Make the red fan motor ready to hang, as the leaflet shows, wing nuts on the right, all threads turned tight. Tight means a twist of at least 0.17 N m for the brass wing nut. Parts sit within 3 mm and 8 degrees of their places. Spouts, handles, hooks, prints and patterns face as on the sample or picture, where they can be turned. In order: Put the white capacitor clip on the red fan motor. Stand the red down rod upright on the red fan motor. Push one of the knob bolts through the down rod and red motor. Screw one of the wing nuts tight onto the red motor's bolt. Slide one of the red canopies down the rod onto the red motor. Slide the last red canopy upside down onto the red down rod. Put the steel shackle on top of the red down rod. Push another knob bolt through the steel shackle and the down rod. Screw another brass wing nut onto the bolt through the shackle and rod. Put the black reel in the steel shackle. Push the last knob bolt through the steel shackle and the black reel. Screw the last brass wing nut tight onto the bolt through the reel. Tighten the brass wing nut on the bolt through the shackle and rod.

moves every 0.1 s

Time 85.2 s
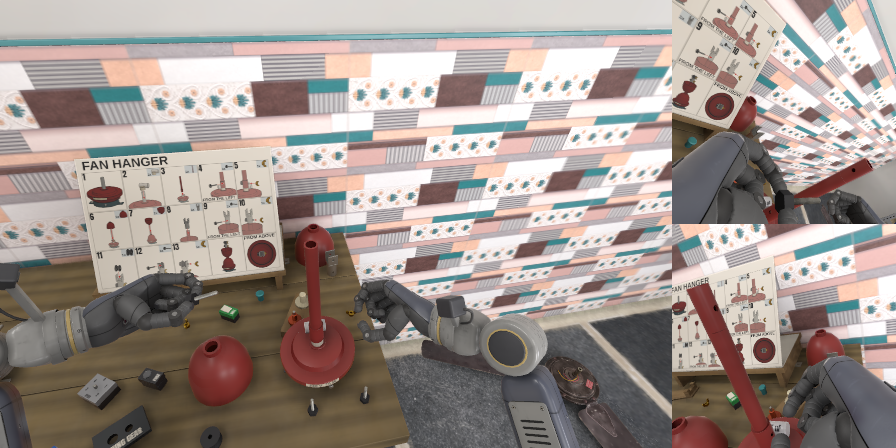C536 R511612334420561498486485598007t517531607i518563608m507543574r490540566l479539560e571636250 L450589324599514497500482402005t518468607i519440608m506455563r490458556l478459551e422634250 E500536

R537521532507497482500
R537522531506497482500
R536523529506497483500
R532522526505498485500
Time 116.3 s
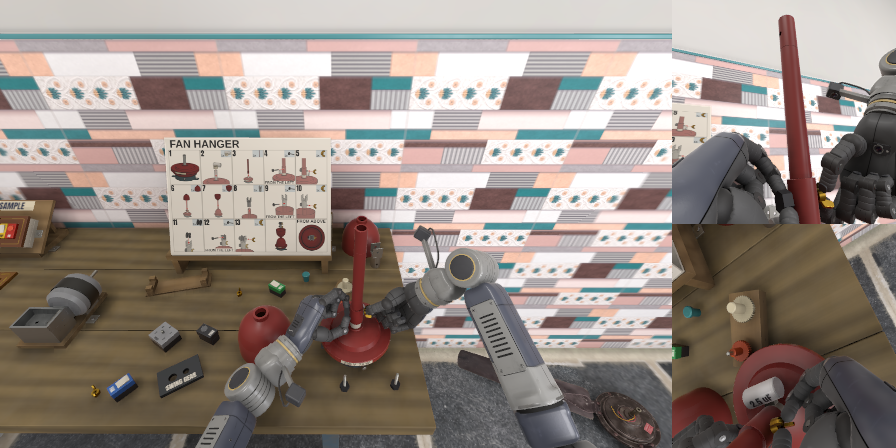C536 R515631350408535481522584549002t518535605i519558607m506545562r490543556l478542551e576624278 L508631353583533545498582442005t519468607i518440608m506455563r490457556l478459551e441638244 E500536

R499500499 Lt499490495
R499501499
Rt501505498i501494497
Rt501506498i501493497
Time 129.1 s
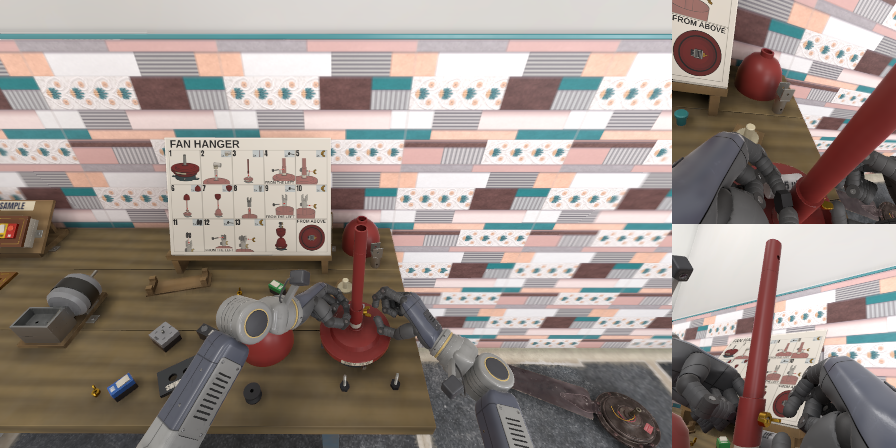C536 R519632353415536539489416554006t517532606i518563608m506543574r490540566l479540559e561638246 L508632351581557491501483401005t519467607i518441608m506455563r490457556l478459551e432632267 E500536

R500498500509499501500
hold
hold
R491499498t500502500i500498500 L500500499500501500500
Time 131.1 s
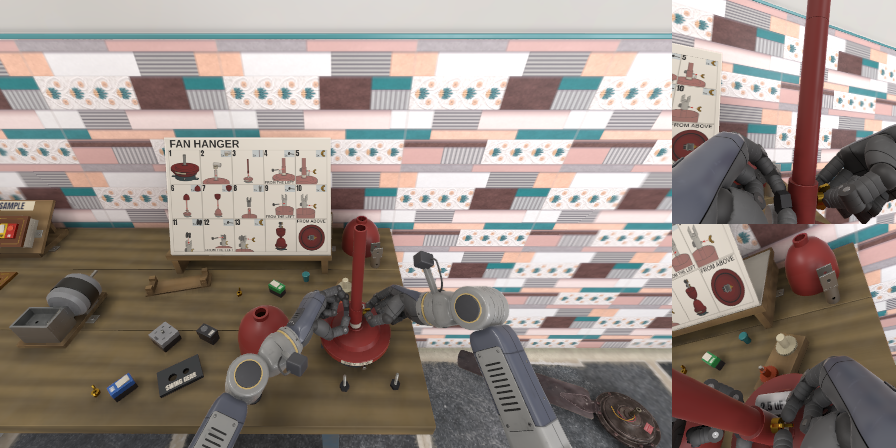C536 R515632351416553490515540590001t517535606i518558607m506543568r490541560l478540555e573631264 L508631353582547534500559419005t518468607i518440608m506455563r490457556l478459551e439638244 E500536

R499499499471510503500t502507497r500500499 L500500498517500501500
R499499499468508505500i501493496m500500498r500500499l501501499 L501500499518501501500
R499500500467507506500t502508497r500501498 L501500499519501501500
R498499500474505505500i501492496m500500498l500501498 L500500499516500500500
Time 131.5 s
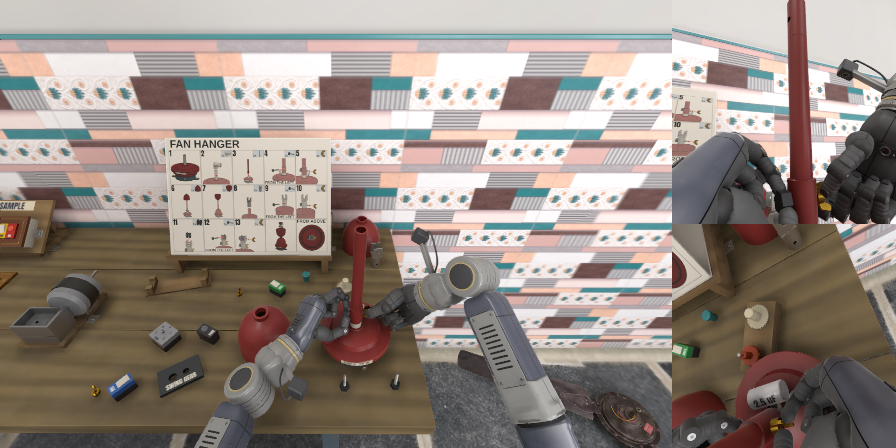C536 R515631351411540480521577560001t517535606i518558608m506544566r490542559l479541554e575625276 L508631353582537544500578437005t519468607i518440608m506455563r490457556l478459551e441639243 E500536

R499499499487502503500t503509496i502491495
hold
Rt502511495i502490494m500501499r500500498l500500499
R498499499500500500500
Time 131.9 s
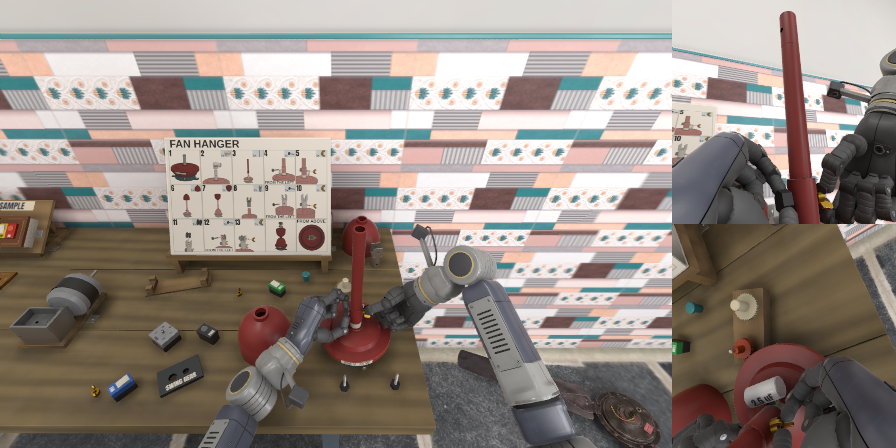C536 R515631350409535478520584550001t517535606i519558608m506544565r490542558l478541552e575623279 L507631353582533547500581442005t519468607i518440608m506455563r490457556l478459551e441639243 E500536

hold
Rt502508496i502491495m500500498r500501499l500501499
Rt502509496i502490495
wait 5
Rt502508497i502491495
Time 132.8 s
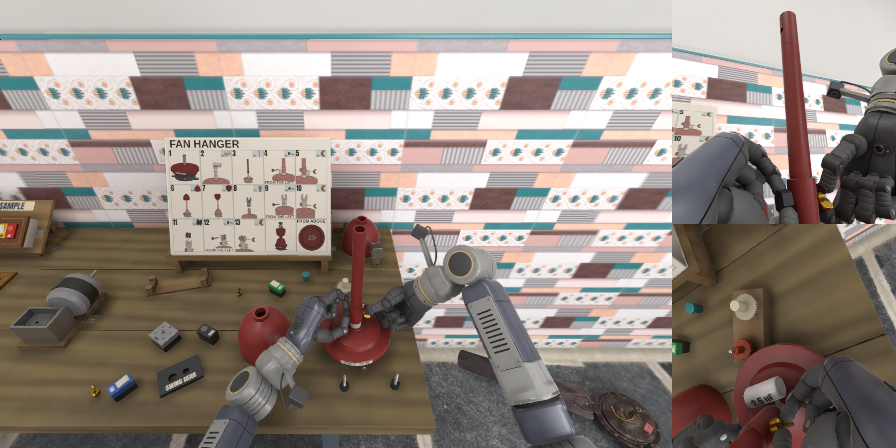C536 R515631350409536478521584550001t517536606i518558608m506545562r490543556l478542551e575623279 L507631353582533547500581442005t519468607i518440608m506455563r490457556l478459551e441639243 E500536

hold
hold
hold
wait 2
Lt497490496
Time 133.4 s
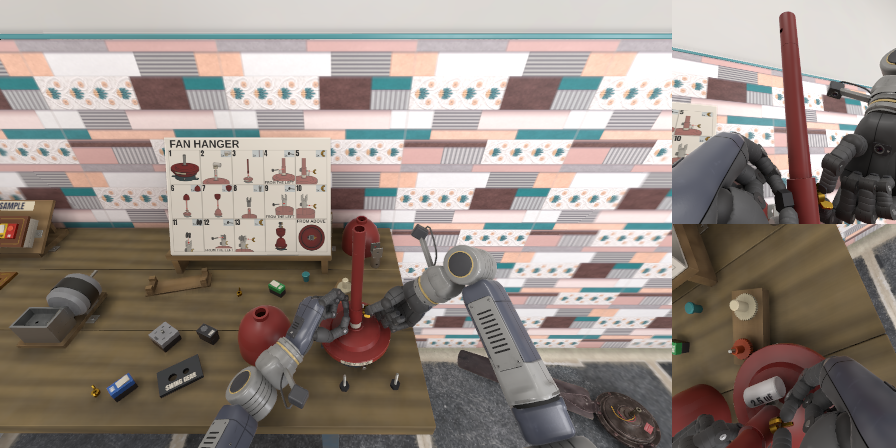C536 R515631350409536478521584550001t518536606i519558608m506545562r490543556l478542551e575623279 L507631353582533547500581442005t519468607i518440608m506455563r490457556l478459551e441639243 E500536

hold
hold
hold
hold
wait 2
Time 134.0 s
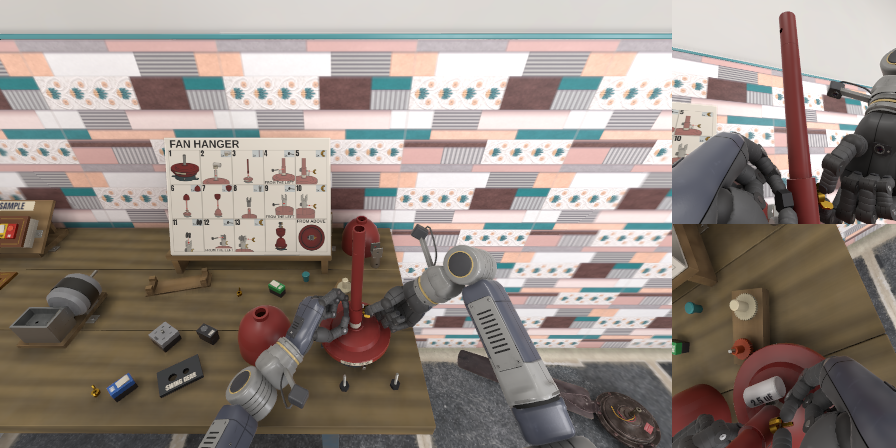C536 R515631350409536478521584550001t518536606i519558608m506545562r490543556l478542551e575623279 L507631353582533547501581442005t518468607i518440608m506455563r490457556l478459551e441639243 E500536

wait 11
R499500500t502506497i501492495
R500500500503499500500t501503499i500496498 Lt498486493i503516489
R504499500514496498500t500499500i500501500 L501500498493501501500t498485493i504517489
R508500500527494496500t500498500i500502500 L501499498485501501500
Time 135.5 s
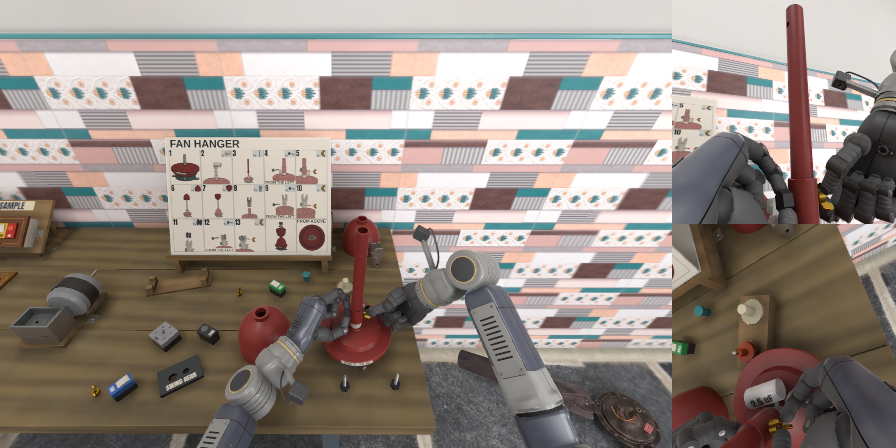C536 R516631350411541480520575563001t518535607i519557608m506545562r490543556l478542551e575625277 L508631353582537544500577436005t517468607i519440608m506455563r490457556l478459551e441639242 E500536

R509500500532493495500t500497500i500504500 L501499498482500500500e500500500
R508500499532492495500i500505500m500499502r500499502l500499501 L500500499482500500500
R506499499533490496500i499503500m500499506r500497503l501498503 L500500499482501500500
R503499499534489497500r500497505l501498506 L500500499482501500500
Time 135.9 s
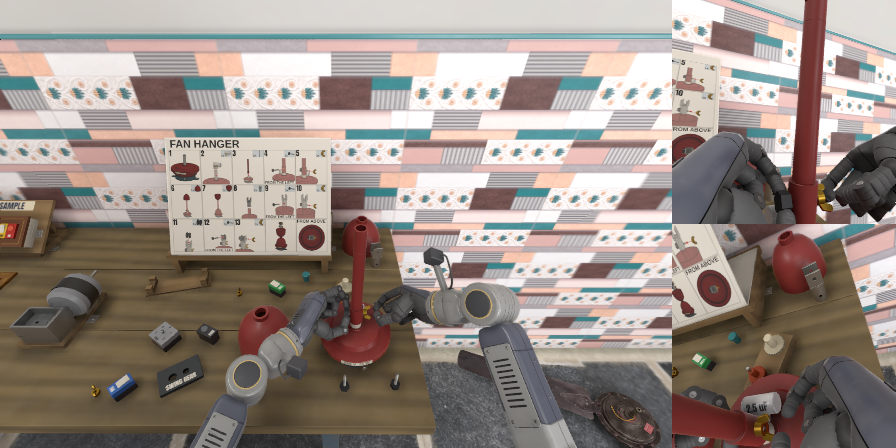C536 R519632351416553491515540591006t517532607i519562608m506544565r490542558l478541552e573632263 L508631353582546534500559419005t516468607i518440608m506455563r490457556l478459551e440638243 E500536

R501500500534488498500m500500506r500499506l501499503 L500500499481500500500
R501500500533488498500m500500506r500500505l500500502 L500500499481500501500
R501500499534491499500m500500505r500500504l500500502 L500500499481500501500
R500499499534494500500m500500504 L499500499481500500500
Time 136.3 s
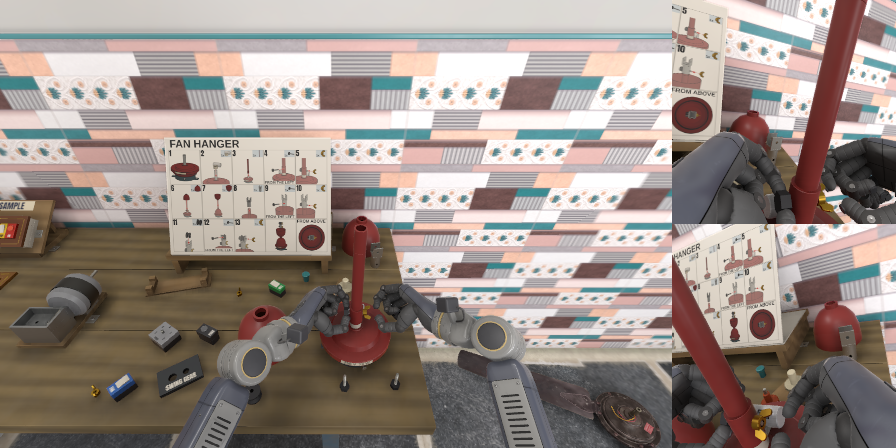C536 R520632352418556508498483598006t517532607i518562608m506544573r490540564l478540557e566637251 L508632352582555517500530405005t516467607i518440608m506455563r490457556l478459551e437638249 E500536

R500499499534495500500r500500502 L499500499481500500500
R499500499534496500500l500500502 L500500499481500500500
R498501499534496500500 L500500499481500500500
R497500499535496499500 L500500499481500500500
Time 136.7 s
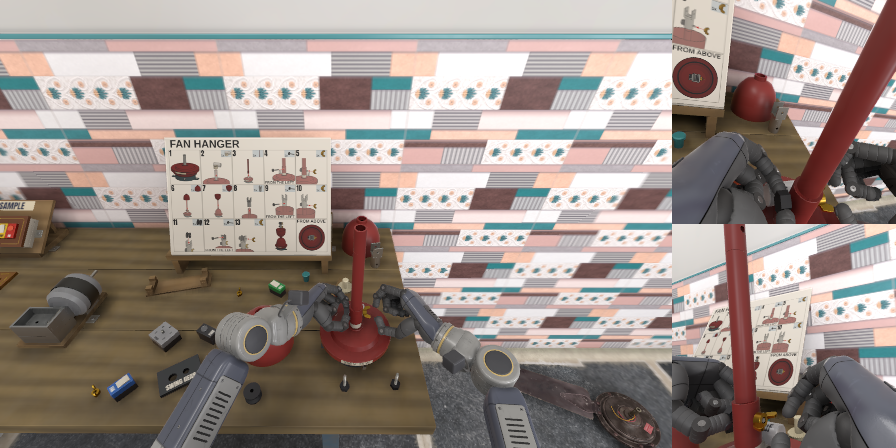C536 R520632353417546530492437577006t517532607i518562608m506544574r490540566l478540559e559638243 L508632352581558501500501400005t516467607i518440608m506455563r490457556l478459551e434635259 E500536

R496499499535496500500l501499501 L500500499481501500500
R497499500533496500500 L500500498482501500500
R498499500522498500500 L500500498488500500500
hold
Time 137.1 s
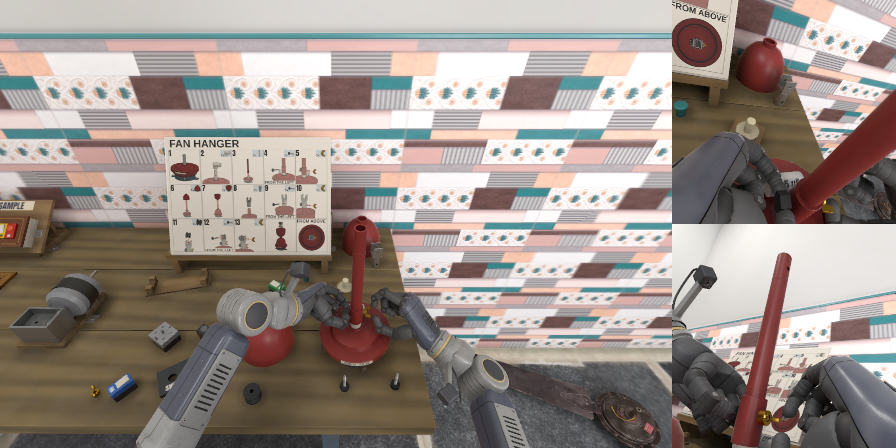C536 R518631353415532542490412547006t517532607i518562608m506544574r490540566l479539560e560638246 L508632351581557488500479402005t516467607i518440608m506455563r490457556l478459551e432632268 E500536

Lt502485493
hold
R499499499t500503500i500496500
R492498499t500505500i500494500 Lt501487494i503516490
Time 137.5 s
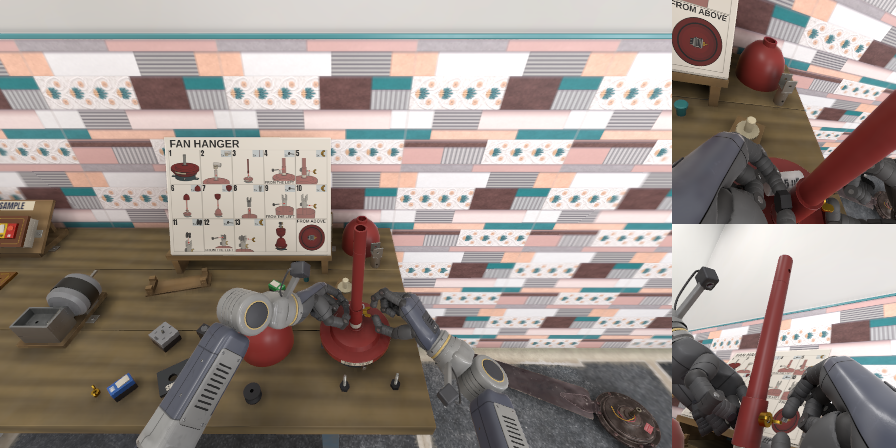C536 R518631353415532542490412547004t518533607i518561608m506544574r490540566l479539560e560638246 L508632351581557488500479402005t517467607i518440608m506455563r490457556l478459551e432632268 E500536

R485497498 Lt501488495i503515491
R488498498
R495499498499500500500t500498499i500499499 L500499499501500500500t500489495i501514492
R496500498487500500500t501501498i501496498m500500499r500500499l500500499 L500499498508500500500
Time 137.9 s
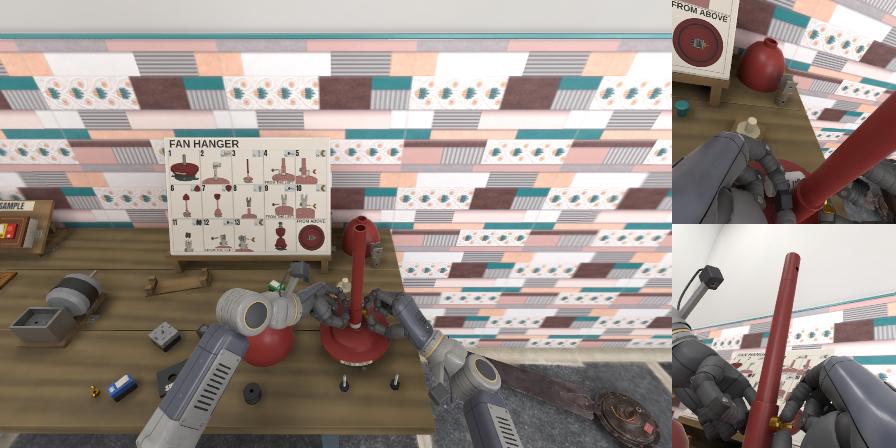C536 R515630353415533542490413548000t517535607i518557608m506544574r490540566l479539560e559638245 L507632351581557488500479402005t517468607i521441608m506455563r490457556l478459551e431632268 E500536

R496500498474502499500t501505496i501493496m500500497r500500497l500500498 L501499498515501500500t501489495i500513492
R498500498467504499500t502503499i501496499l500500497 L501499497519501500500
R498500498466504500500m500500497r500500497e506499499 L501499497520500500500
R498499498467504500500t502503498m500500497r500501498l500501498 L500499498520500500500
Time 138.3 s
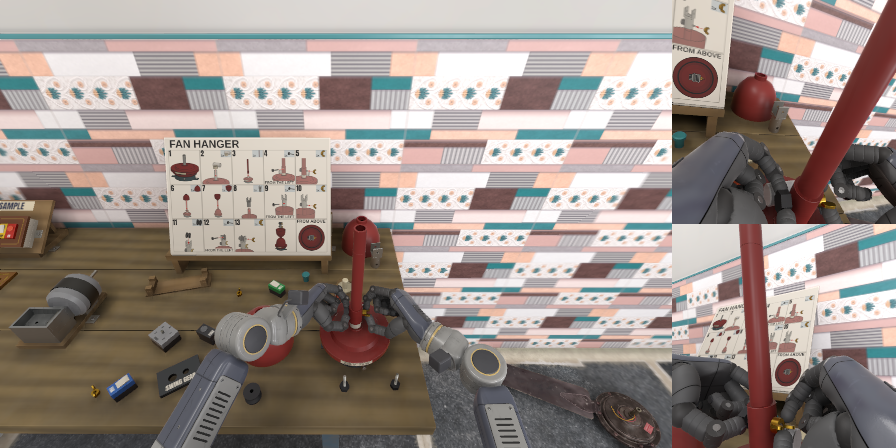C536 R515632353417548527493442581001t517535606i519557608m507544571r490540563l479539557e559638243 L508632352581558503500504400005t517467607i520440608m506455563r490457556l478459551e434635259 E500536

R498499498467504500500t502504498i501495498m500500497r500501498l500501498 L500499498519500500500t501490496
R498499498465505500500t502506497i501493497m500500497r500501498 L500499498520500500500
R498499498463506500500 L501499498522501500500
R498499498461507500500t502507497i501492496m500500498r499501498l500501498 L501500498522500499500
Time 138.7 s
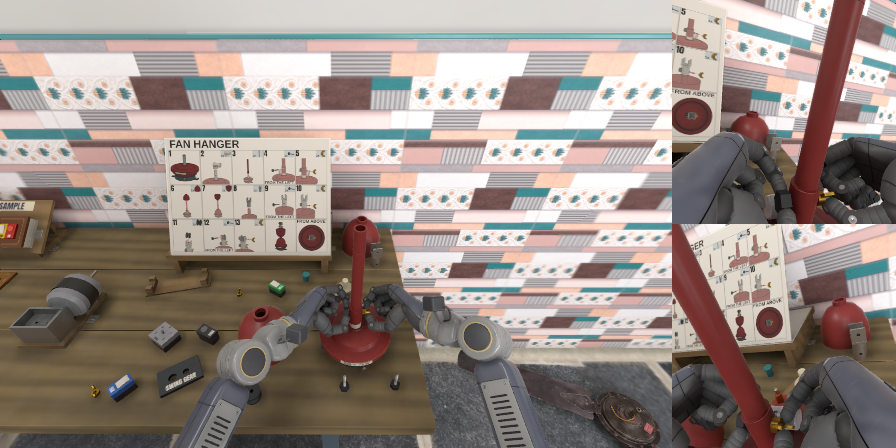C536 R515632352417556502501498600001t516535606i519557608m507544567r490541561l479540555e566636251 L508632352582554521499537407005t517467607i519440608m506455563r490457556l478459551e438638249 E500536

R498499498464509500500m500501498r499501498 L500500498521500499500e503502485
R498499499468511501500t503508497i501491495m500500497r500501497l500501498 L500500498518500500500
R498499499471512502500m500500497l500501498 L500500498516500500500
R498499499472512502500m500501498r500501498 L501500498516500500500
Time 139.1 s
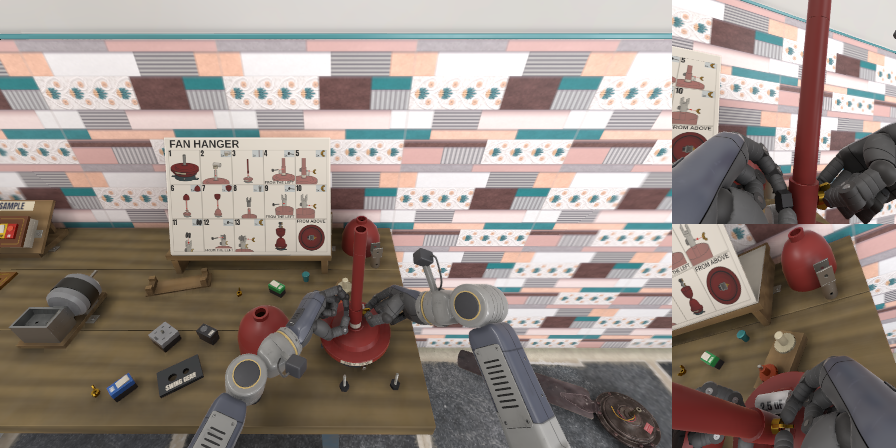C536 R515632351415551489516544588001t516535606i518557608m507544564r490542558l478541552e572632264 L507632353582546534499560420005t518468607i519440608m506455563r490457556l478459551e439638244 E500536

R498499499471511503500t504507497i502492496m500501498r500501498 L501500498517500501500
R498499499468509504500l500500499 L501500498519500501500
R498499499466507505500 L501500498520500500500
R497499499473505504500t503506497i501493496 L501499498516499500500
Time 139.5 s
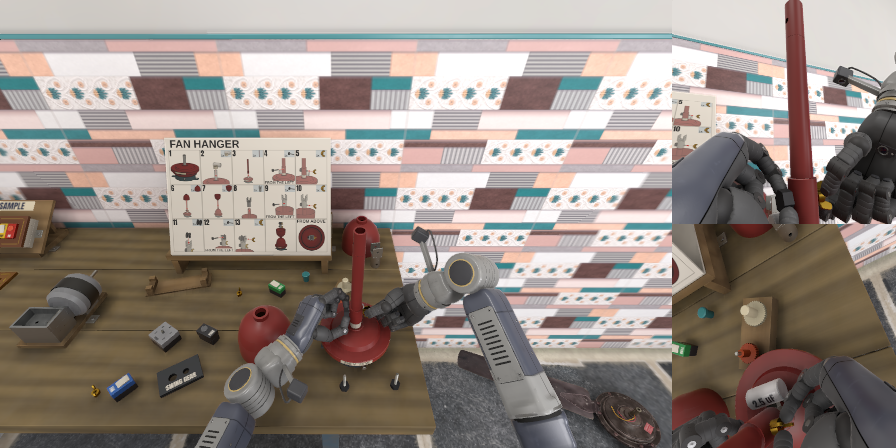C536 R515631350410538479521580556001t516534606i520557608m507545563r490543556l478542551e574626276 L507631353582535545500579439005t519468607i519440608m506455563r490457556l478459551e441639242 E500536

R497499499486503502500 L501499498509499500500
hold
hold
hold
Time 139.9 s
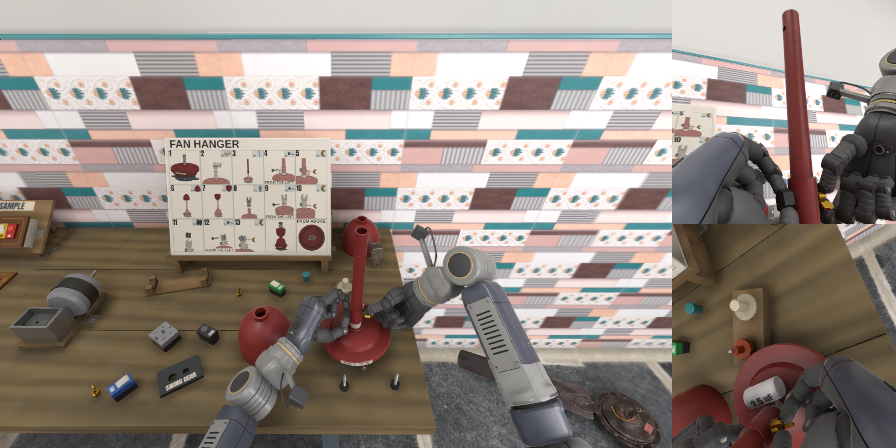C536 R514631350409535478521584550002t517534606i519557608m507545563r490543556l478542551e574624279 L507631353582533547500582442005t519468607i519440608m506455563r490457556l478459551e441639242 E500536

hold
Rt503507497i501492496
hold
R498498500t501503498i500496498 Lt499486494i503516490
